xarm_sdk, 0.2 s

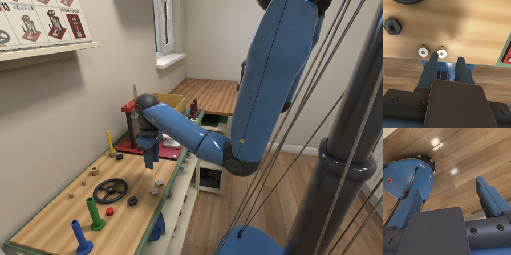R 323 -467 142, 0 0 -100, 0 -100 0, 94. L 436 205 109, 4 -1 -100, 24 -97 2, 31. Base. Camera 10 621 557, 46 -75 -47, -85 -53 1
right.set_servo_cartesian([322.8, -466.6, 141.8, -180.0, -0.1, 0.0])
right.set_gripper_position(850)
left.set_servo_cartesian([435.9, 204.9, 108.7, 178.8, -1.9, 14.0])
left.set_gripper_position(278)
base.move(0.0, 0.0, 0.0)

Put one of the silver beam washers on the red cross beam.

right.set_servo_cartesian([322.9, -466.7, 141.8, -180.0, -0.1, 0.0])
left.set_servo_cartesian([410.7, 231.6, 86.7, 179.6, -0.7, 17.1])
base.move(0.1, 0.0, 0.0)
